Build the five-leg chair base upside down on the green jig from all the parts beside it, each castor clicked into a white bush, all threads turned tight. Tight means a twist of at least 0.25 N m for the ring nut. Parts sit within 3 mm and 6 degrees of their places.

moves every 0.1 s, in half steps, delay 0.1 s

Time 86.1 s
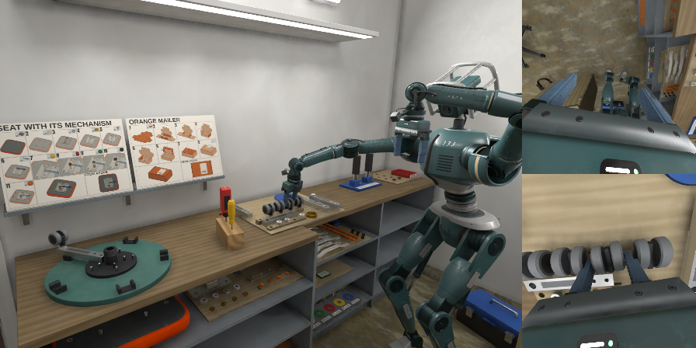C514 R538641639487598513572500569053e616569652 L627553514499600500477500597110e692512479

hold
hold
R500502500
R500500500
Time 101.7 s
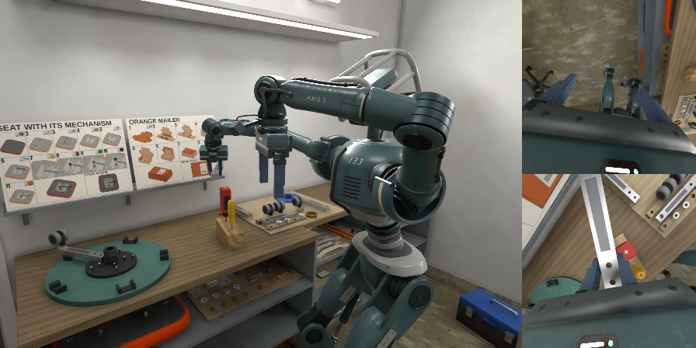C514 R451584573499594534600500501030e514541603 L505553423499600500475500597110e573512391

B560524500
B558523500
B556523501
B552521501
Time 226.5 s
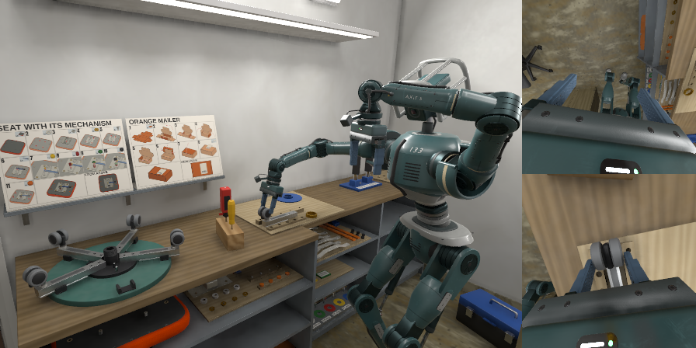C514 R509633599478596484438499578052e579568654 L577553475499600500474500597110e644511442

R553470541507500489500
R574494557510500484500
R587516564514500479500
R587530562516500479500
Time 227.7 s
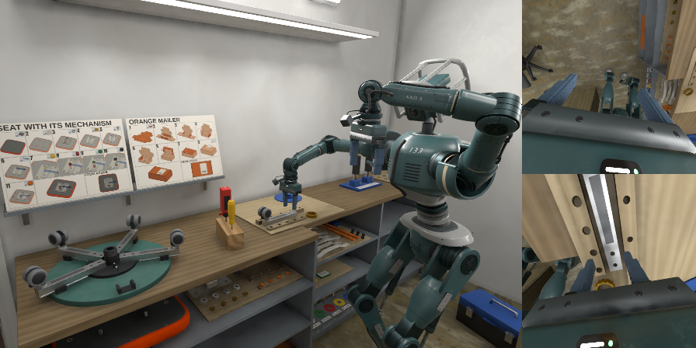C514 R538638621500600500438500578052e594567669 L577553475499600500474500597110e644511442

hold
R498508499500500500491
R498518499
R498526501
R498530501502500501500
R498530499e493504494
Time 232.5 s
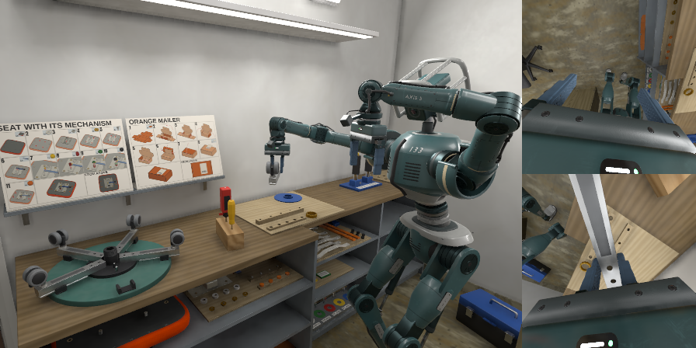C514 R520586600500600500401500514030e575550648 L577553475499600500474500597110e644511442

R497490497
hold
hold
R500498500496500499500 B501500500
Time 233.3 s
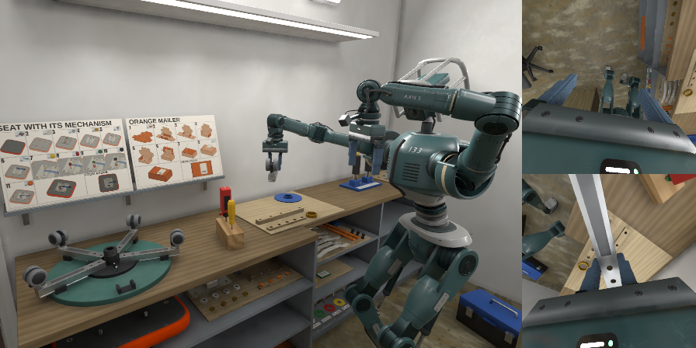C514 R517585598500600500401500512030e573550646 L575553474499600499474500597110e642511441

B530512500
B536514499
B542517499
B547519500
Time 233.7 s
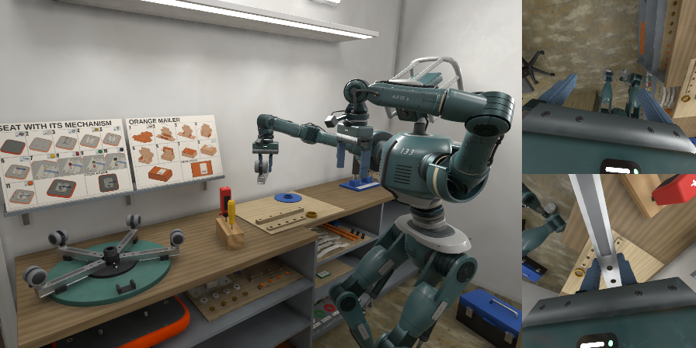C514 R505585590500600500401500513030e562550638 L563553465499600499474500597110e631511433

B550520500
B554521499
B558523499
B561524500
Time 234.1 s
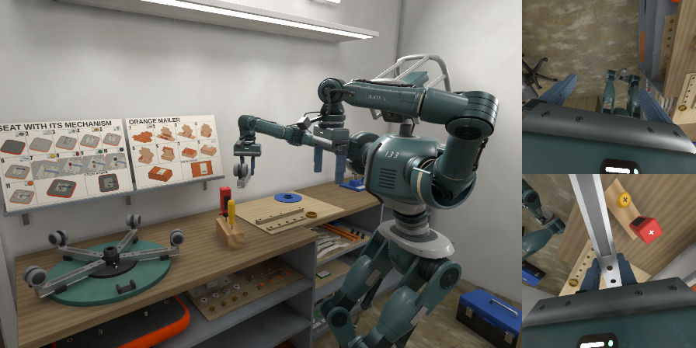C514 R485585575500600500401500513030e543550624 L543553450499600499474500597110e612511418

B563526500
B564526499
B565526499
B565526499
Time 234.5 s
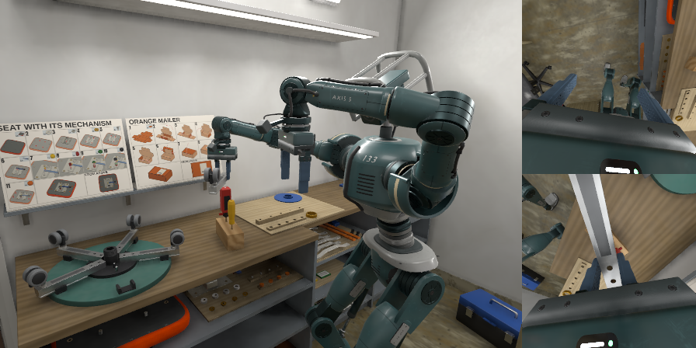C514 R461585556500600500401500513030e519550606 L518553431499600500475500597110e588511400

B564525500
B563525500
B562525499
B559523499
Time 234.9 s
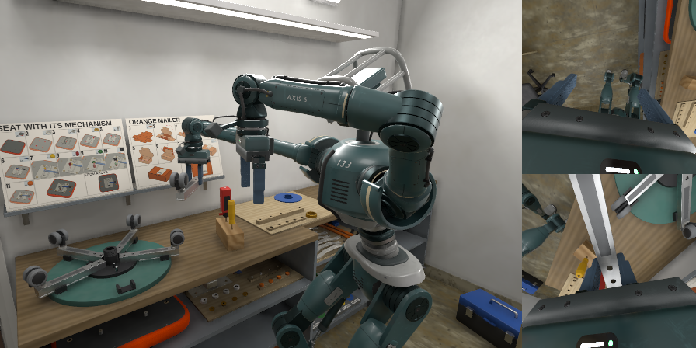C514 R436585538500600500401500513030e495550587 L494553413499600500475500597110e563511382

B555522500
B550520500
B545518499
B541516499
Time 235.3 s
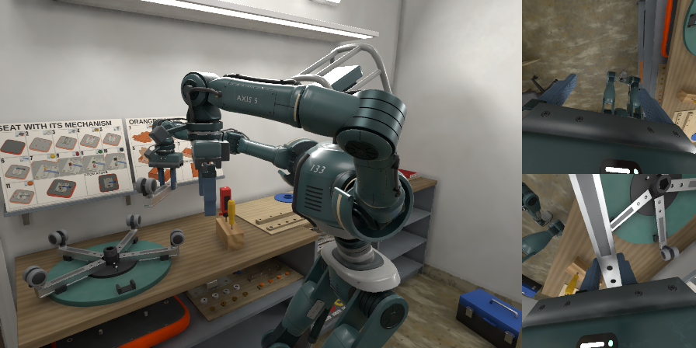C514 R416585523500600500401500513030e474550571 L473553398500600500475500597110e542511366

B535514500
B529512500
R502496499498500501500 B523509500
B516506500
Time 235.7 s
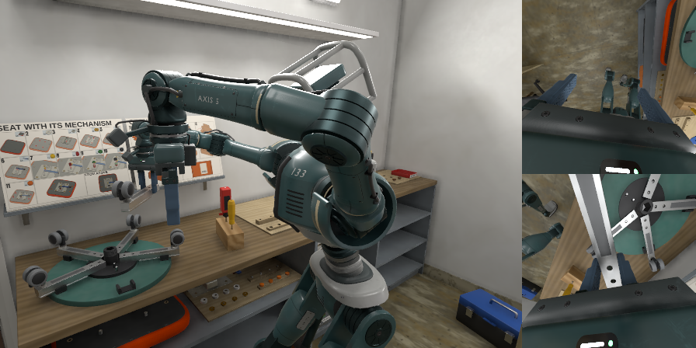C514 R403585514500600500401500513030e460550561 L460553388500600500475500597110e528511356

B509504500
hold
hold
hold
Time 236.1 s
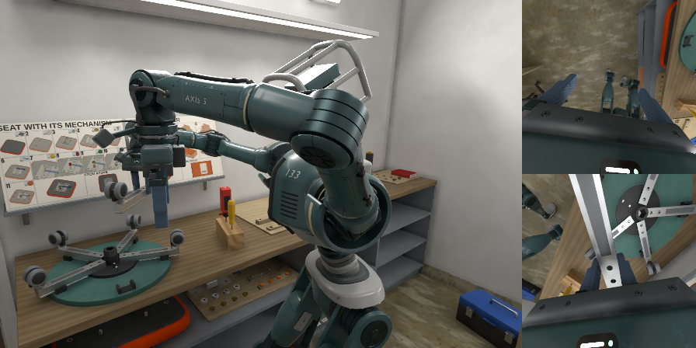C514 R400585511500600500401500513030e456550558 L457553386499600500475500597110e523511353

hold
hold
hold
hold
R496512493498494499500
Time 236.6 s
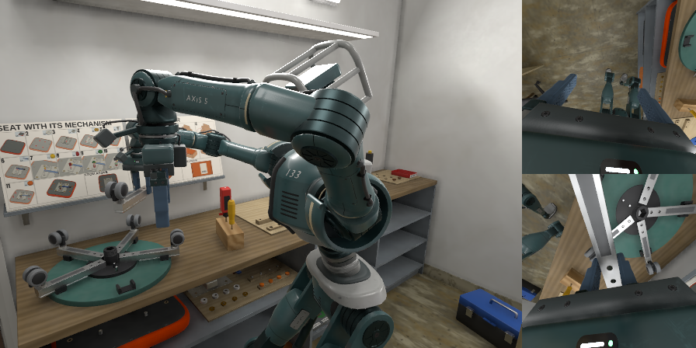C514 R400585512500600500401500513030e456550558 L457553386499600500475500597110e524511353

R488528484498486499500
R476552473500474500500
R468572463499464502500
R466584458499460502500
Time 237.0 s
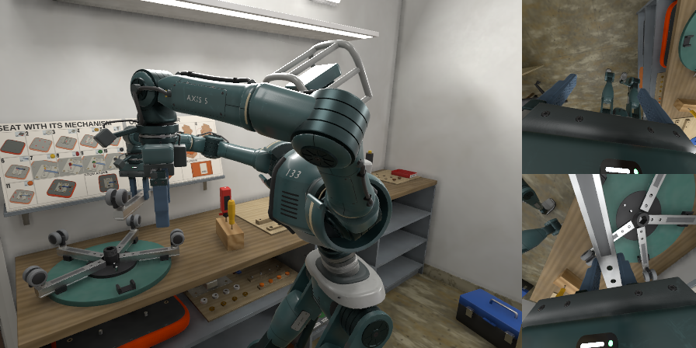C514 R397591508500600500400500502030e454552555 L457553387499600500475500597110e524511353

R464586455500458500500
R462586455500458500500
R462588455499458502500e477530444
R464586455499458502500
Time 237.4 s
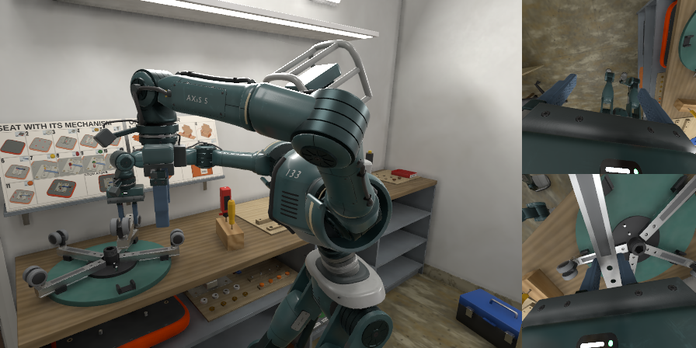C514 R389611499500600502404500471030e448560545 L457553386499600500475500597110e524511353

R466584456498458501500
R472582466498468499500
R481578477500478500500
R490558489
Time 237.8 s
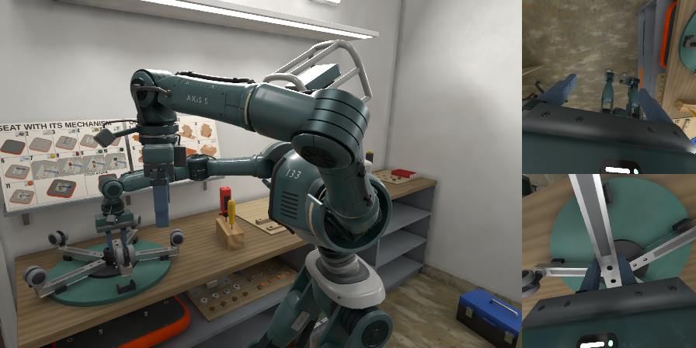C514 R382630490499600502417500444030e445568531 L457553386499600500475500597110e524511353

R497538497498496501500
R500516500
R502502501
R502496501499502498500
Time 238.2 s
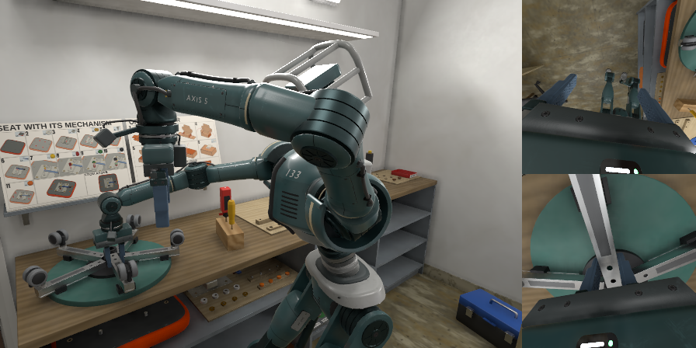C514 R380640488497600502420499440030e445573527 L457553387499600500475500597110e524511353

hold
R501498498499500498500
hold
hold
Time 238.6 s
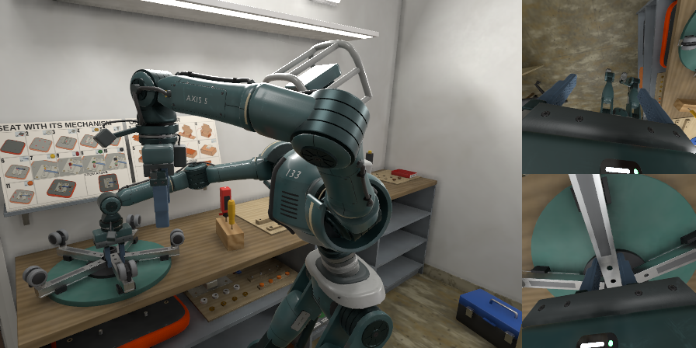C514 R380640488498600502420500440030e445573527 L457553386499600500475500597110e524511353

hold
hold
hold
R502496501
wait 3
R498502506497500497500
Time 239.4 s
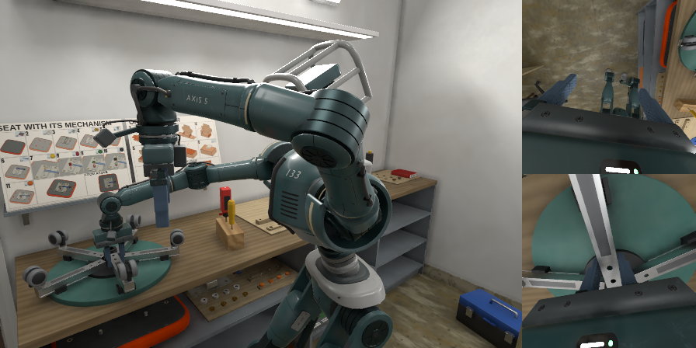C514 R381640488498600502420500440030e445573527 L457553386499600500475500597110e524511353

R497506512
R497506510
R499504504
R500506500
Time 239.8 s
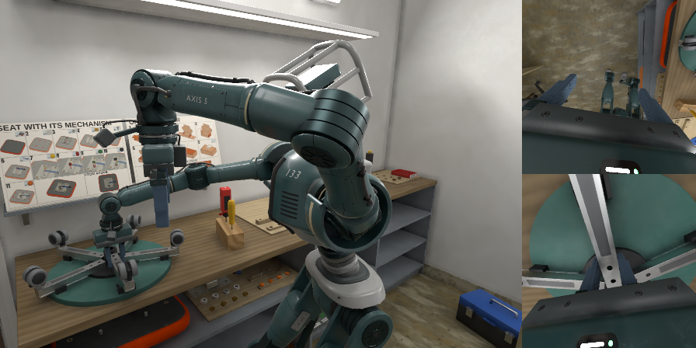C514 R380641490499600501420500440030e445574527 L457553387499600500475500597110e524511353

R502508499
R502510499
R502510499
R502506501
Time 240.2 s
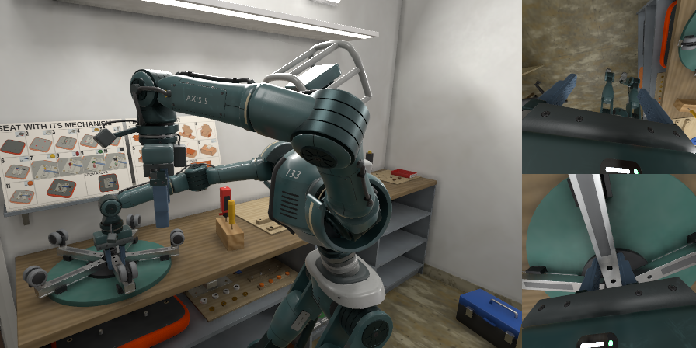C514 R380643490499600501420500440030e445575526 L457553386499600500475500597110e524511353

R500500500
hold
hold
R502508501
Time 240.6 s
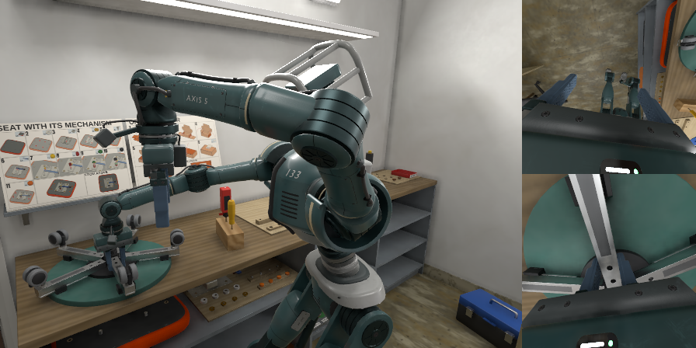C514 R380644490499600501420500440030e445576526 L457553386499600500475500597110e524511353

R502516501
R502514501
hold
hold
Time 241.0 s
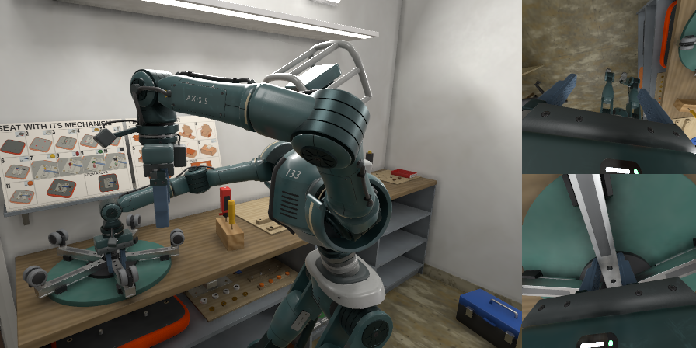C514 R380647490499600501420500440030e445577525 L457553386499600500475500597110e524511353

hold
R502502501502500501513
hold
R500502500
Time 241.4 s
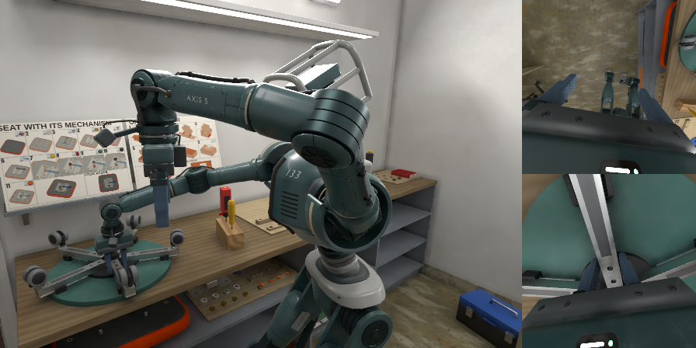C514 R380647490499600501420500440039e445577526 L457553386499600500475500597110e524511353

hold
R500492500
R500476500
R499456504500504500500e496472514
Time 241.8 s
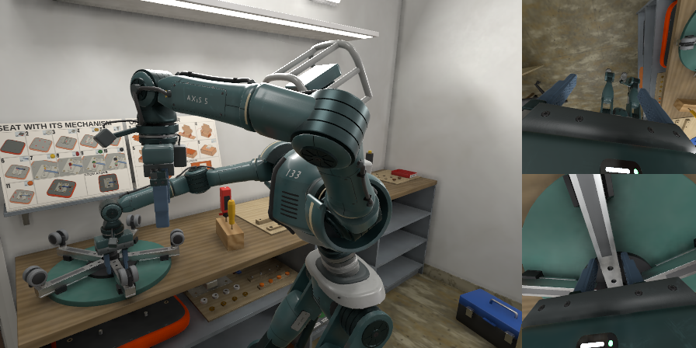C514 R380646490499600501420500440043e445577526 L457553386499600500475500597110e524511353

R500442506500506500500e497464520
R505432522500518500500
R511428544500538500500
R514428566500552500500
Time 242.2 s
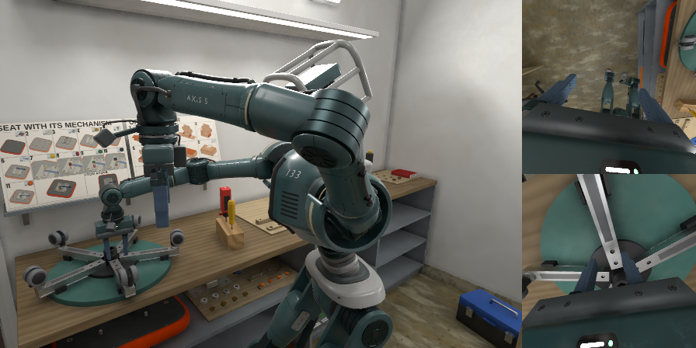C514 R381633494499600501414500449043e445570531 L457553386499600500475500597110e524511353

R518432575501560498500
R519434579501566498500
R519434579500566500500e525468564
R519434579500566500500e528468559
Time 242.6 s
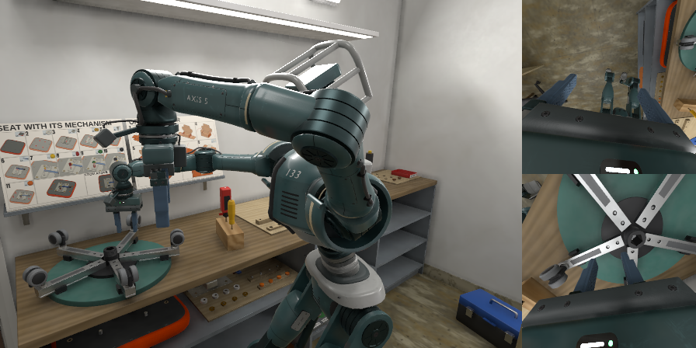C514 R385618510500600502400500494043e449564546 L457553386499600500475500597110e524511353

R519434579500566500500e528474553
R517436579500564500500e529474547
R517434577500564500500
R517434577500564500500
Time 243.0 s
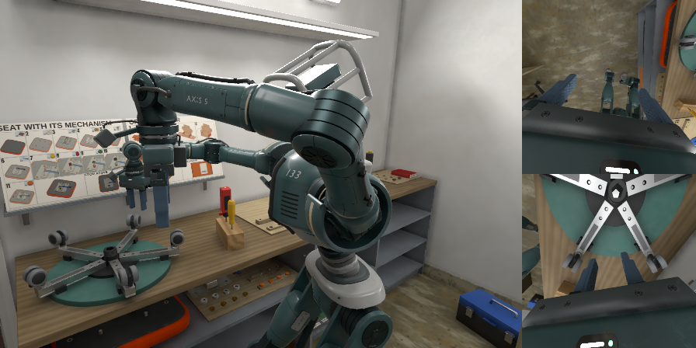C514 R389603528500600501409499542043e455557559 L457553386499600500475500597110e524511353

R518436575500564500500
R514450564501552498500
R509464544500536500500
R504480524500520500500
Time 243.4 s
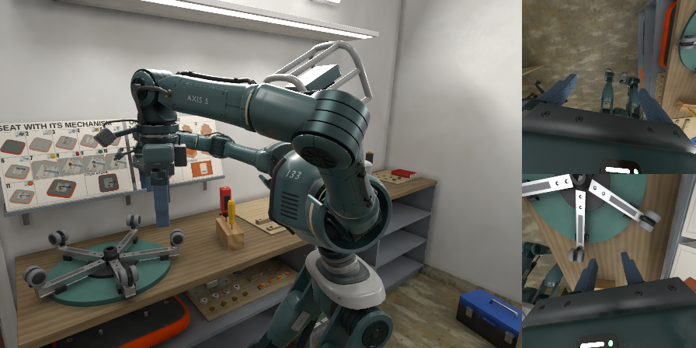C514 R392590543501600500435500576043e461553566 L458553387499600500475500597110e524511353

R502492509
hold
R500502500500500500500
hold
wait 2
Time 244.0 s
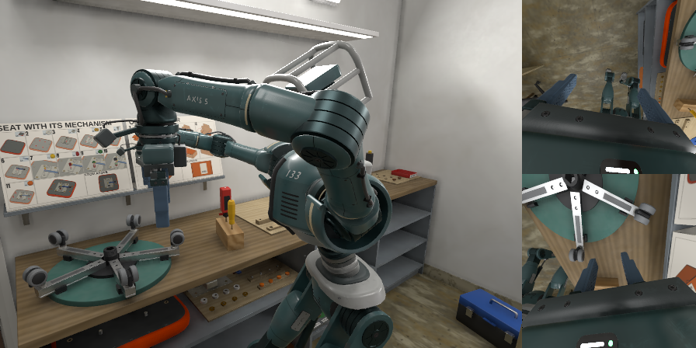C514 R393589545501600500440500580043e462552567 L457553386499600500475500597110e524511353

hold
hold
R498500499
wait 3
B498499500
B494498500
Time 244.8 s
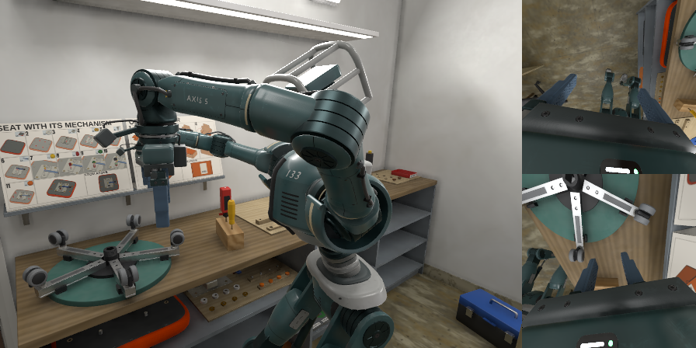C514 R392589545501600500440500580043e462552567 L457553386499600500475500597110e524511353

B489496500
B482493500
B476490500
B470488499
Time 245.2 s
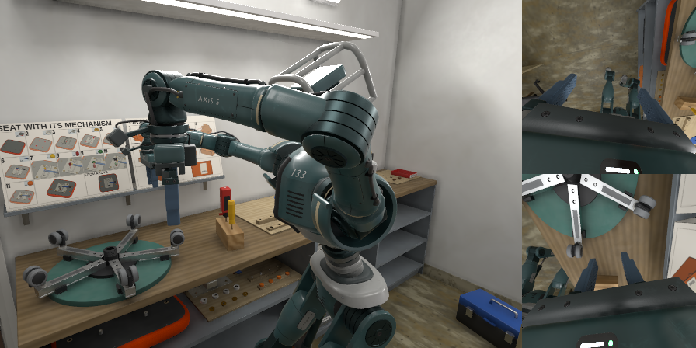C514 R397589549501600500440500580043e466552570 L462553390500600500475500597110e528511356

B465486499
R502500501 B460484500
B455482500
B451480499
